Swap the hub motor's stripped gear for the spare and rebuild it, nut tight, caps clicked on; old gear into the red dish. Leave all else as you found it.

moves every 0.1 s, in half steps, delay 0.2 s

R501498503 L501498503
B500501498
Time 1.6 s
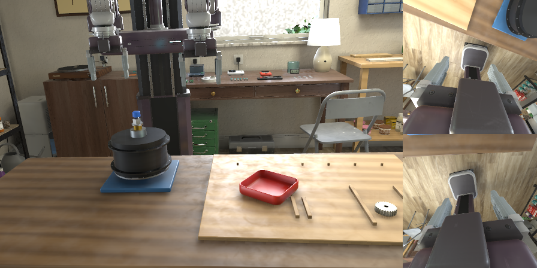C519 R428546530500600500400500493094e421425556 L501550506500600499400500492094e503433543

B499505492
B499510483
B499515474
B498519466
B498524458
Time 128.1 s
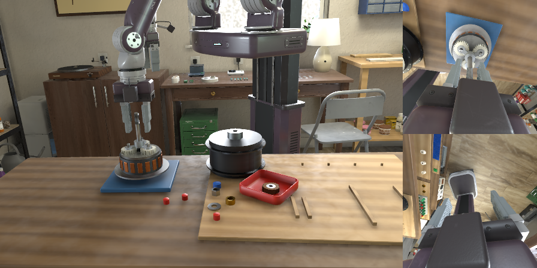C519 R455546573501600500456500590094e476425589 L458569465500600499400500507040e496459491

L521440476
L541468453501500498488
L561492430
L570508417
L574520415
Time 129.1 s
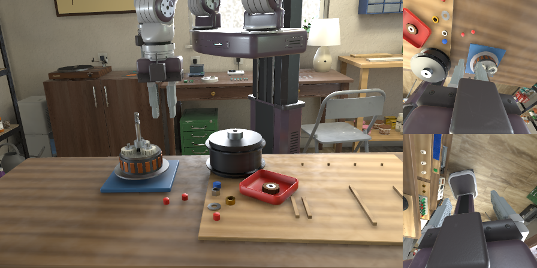C519 R455546573500600500456500590094e476425589 L481556437500600500400500507028e512451477

L564560425
L561568430
L555576436
L547584445
L538590458
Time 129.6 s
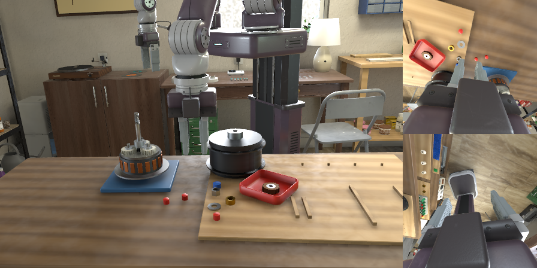C519 R456546573500600500456500590094e476425589 L498572416500600501400500507028e520467463

L525580473
L513560487
L505534496
hold
L499500502
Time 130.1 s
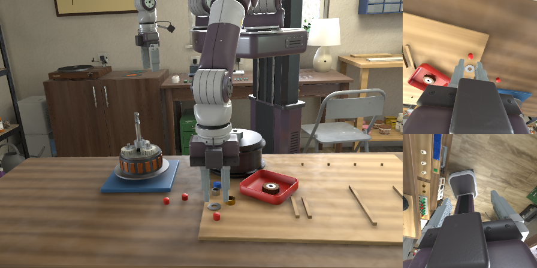C519 R456546573500600500456500590094e476425589 L507593406501600500400501507028e524489456

L499498502499500502500
hold
L501498503
L501508503
L499524502
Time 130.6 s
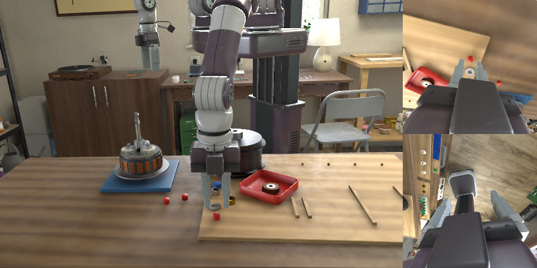C519 R455546573500600500456500590094e476425589 L507595406500600500400500507028e524491455

L499532502
L501530503
L501518503
L501506503
hold
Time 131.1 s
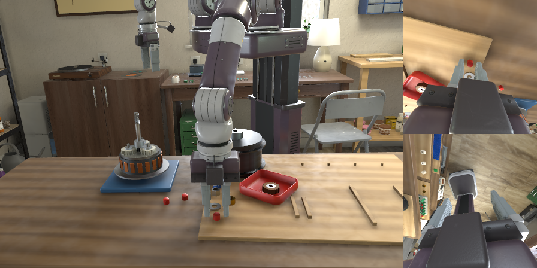C519 R455546573500600500456500590094e476425589 L507601406500600500400500507028e524497455

hold
L501496503500500500472
hold
hold
hold
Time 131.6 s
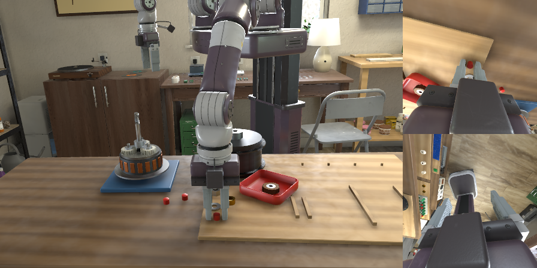C519 R456546573500600500456500590094e476425589 L507602406500600500400500507014e524498456

L501490503
L501476503
L497454508
L492428516
L480412530
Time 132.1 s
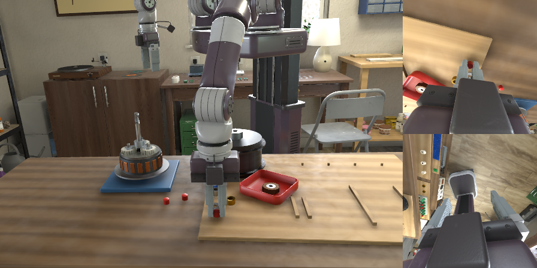C519 R455546573500600500456500590094e476425589 L507599406500600499400500507014e524496455

L470408545
L461414558
L457422565
L452428572
L450434575
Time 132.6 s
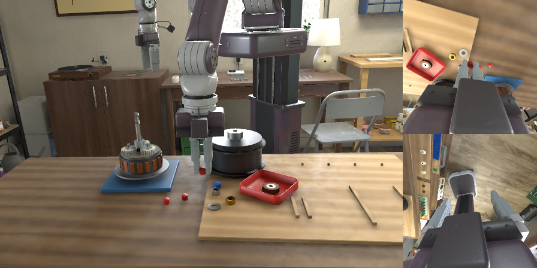C519 R455546573500600500456500590094e476425589 L499577416500600498400500507014e520473461

L446442577
L444448580
L442450584
L442454586
L442460586
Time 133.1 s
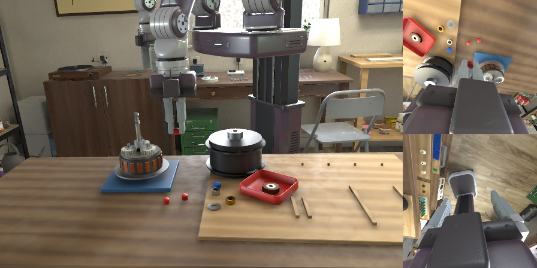C519 R455546573500600500456500590094e476425589 L485562436500600499400500507014e513455474

L439466587
L439472587
L438478589
L442490584
L448504574
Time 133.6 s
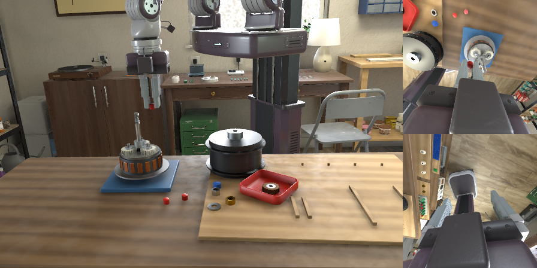C519 R455546573500600500456500590094e476425589 L468553458500600499400500507014e506446489

L463524555500500500500
L481546528
L493568510
L501584503
L502578501
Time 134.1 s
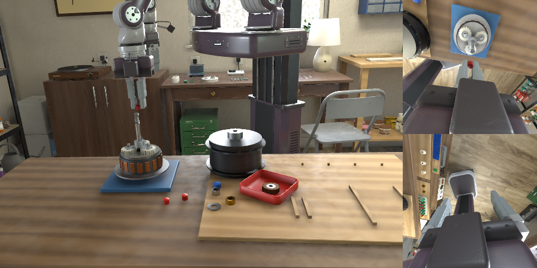C519 R455546573500600500456500590094e476425589 L458559472501600499400501506014e498448496

L502556501
L502530501
L503512502
hold
hold
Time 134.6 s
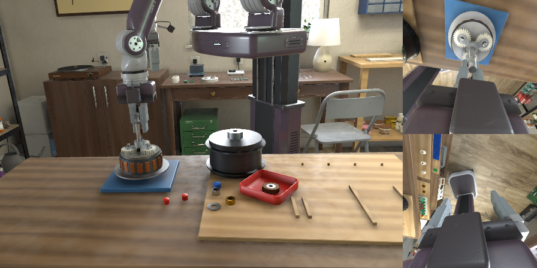C519 R455546573500600500456500590094e476425589 L458574472500600499400500507014e493460494

hold
L501504498
L501510498
L503512499
L502512501
L502512501
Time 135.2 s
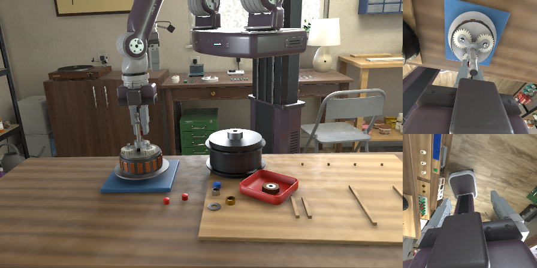C519 R455546573500600500456500590094e476425589 L458576472500600499400500507014e493462493

L502514501
Re497500498 L502512501e502518501
Re495500497 L502510501e503518502
L502510501
L502512501
